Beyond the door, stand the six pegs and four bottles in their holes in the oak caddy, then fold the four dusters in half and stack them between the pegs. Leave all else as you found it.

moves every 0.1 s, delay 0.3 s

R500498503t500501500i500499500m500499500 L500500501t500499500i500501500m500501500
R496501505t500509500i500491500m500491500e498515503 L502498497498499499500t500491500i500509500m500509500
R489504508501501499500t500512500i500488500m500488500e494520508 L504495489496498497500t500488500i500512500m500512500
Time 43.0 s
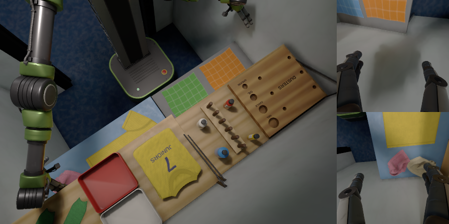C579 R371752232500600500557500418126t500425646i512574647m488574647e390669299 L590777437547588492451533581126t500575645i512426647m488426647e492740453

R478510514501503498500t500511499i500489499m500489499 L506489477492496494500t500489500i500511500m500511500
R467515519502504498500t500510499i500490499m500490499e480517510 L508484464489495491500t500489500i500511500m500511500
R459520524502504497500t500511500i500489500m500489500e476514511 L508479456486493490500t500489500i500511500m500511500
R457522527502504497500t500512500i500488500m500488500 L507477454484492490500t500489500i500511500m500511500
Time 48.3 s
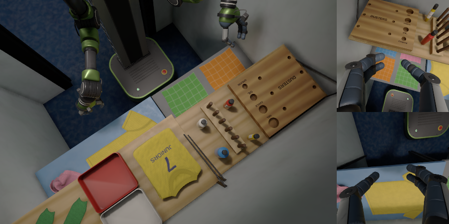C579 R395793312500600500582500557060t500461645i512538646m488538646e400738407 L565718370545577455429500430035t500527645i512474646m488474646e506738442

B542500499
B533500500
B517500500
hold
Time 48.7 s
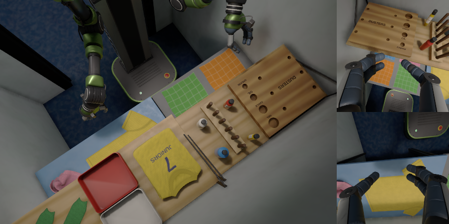C579 R403793300500600500582500557060t500461645i512538646m488538646e409738394 L573718358545577455429500430035t500527645i512474646m488474646e515738429

hold
hold
hold
hold
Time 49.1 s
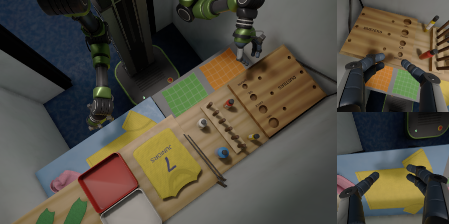C579 R407793294500600501582500557060t500461645i512538646m488538646e411738392 L577718352545577455429501430035t500527645i512474646m488474646e517738426

hold
hold
hold
hold
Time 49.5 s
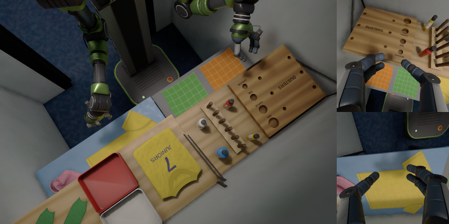C579 R407793295500600500582500557060t500461645i512538646m488538646e411738391 L577718352545577455429500430035t500527645i512474646m488474646e517738426

R498499502
hold
hold
L495500494500501500500
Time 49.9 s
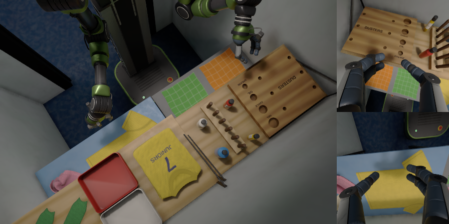C579 R407793295500600500582500557060t500461645i512538646m488538646e411738391 L577718353545577455429500430035t500527645i512474646m488474646e517738426

L487500488
L477500479500502500500
L470501472500503500500
L466501466500504500500
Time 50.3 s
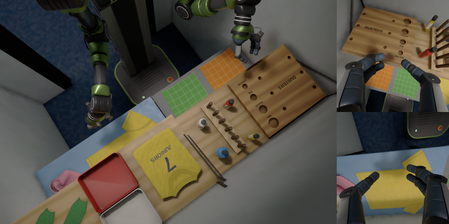C579 R407793295500600500582500557060t500461645i512538646m488538646e411738390 L576718351545577454429500430035t500527645i512474646m488474646e517738425

L464501464499505500500
L465502463499505500500
L465503464499505500500
L465506465500504500500
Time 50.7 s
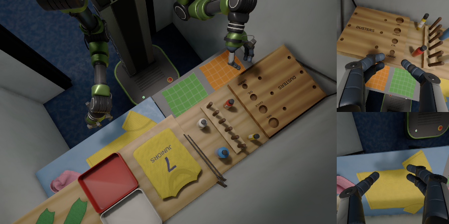C579 R407793295500600500582500557060t500461645i512538646m488538646e411738391 L567719342544577453426501432035t500527645i512474646m488474646e515738423

L465508466500504500500
L465511467500505501500
L466513467499505501500
L467517467499505501500
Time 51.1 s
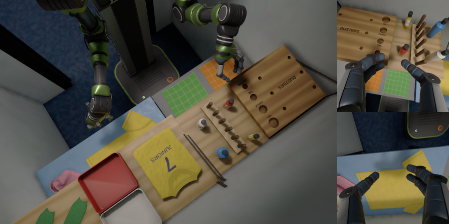C579 R407793295500600500582500557060t500461645i512538646m488538646e411738390 L556720329542577451423501436035t500527645i512475646m488474646e513738419

L468518468499504500500
L472517473499504500500
L478513480
L487508488
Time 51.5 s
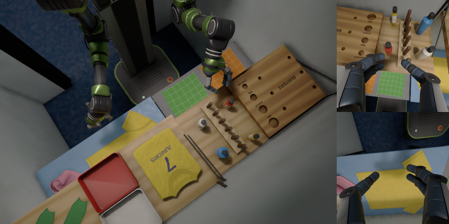C579 R407793295500600500582500557060t500461645i512538646m488538646e411738391 L545725318538577449420500440035t500527645i512474646m488474646e511738417

L494503495500501500500
L498500500500501500500
hold
hold
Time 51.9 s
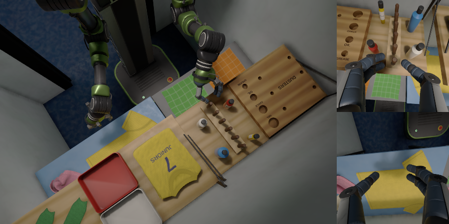C579 R407793295500600500582500557060t500461645i512538646m488538646e411738391 L538729311537577448419500442035t500527645i512474646m488474646e510737416

hold
L501504500
L502509498
L503516496
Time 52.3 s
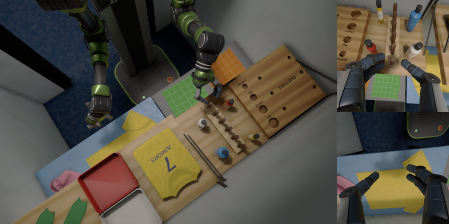C579 R407793295500600500582500557060t500461645i512538646m488538646e411738391 L538729311537577448418500443035t500527645i512474646m488474646e510737416

L503521495499500500500
L503524495
L503525496
L502522497
